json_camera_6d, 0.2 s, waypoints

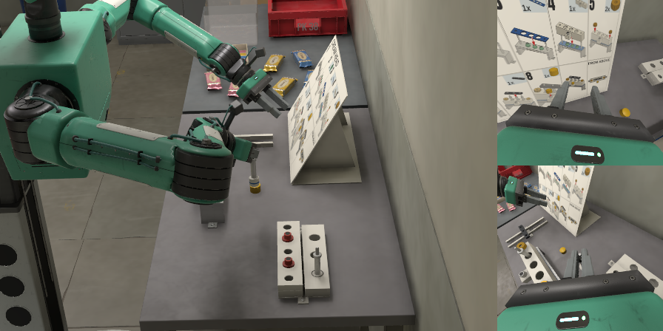R 7 -31 1994, 52 14 84, 80 26 -54, 7. L 88 -157 2309, 75 67 -2, -44 47 -76, 44. Base. Camera 1195, -5 -86 -51
{"right": {"position": [0.007, -0.031, 1.994], "rotation": [0.298, -0.954, -0.022, 0.803, 0.263, -0.535], "gripper": 0.007}, "left": {"position": [0.088, -0.157, 2.309], "rotation": [0.499, -0.579, -0.645, -0.442, 0.470, -0.764], "gripper": 0.044}, "base": [0.000, 0.000, 0.000]}

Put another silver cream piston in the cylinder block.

{"right": {"position": [-0.059, -0.078, 2.057], "rotation": [0.142, -0.989, 0.045, 0.945, 0.121, -0.305], "gripper": 0.000}, "left": {"position": [0.088, -0.158, 2.309], "rotation": [0.498, -0.579, -0.645, -0.442, 0.470, -0.764], "gripper": 0.044}, "base": [0.000, -0.001, -0.001]}
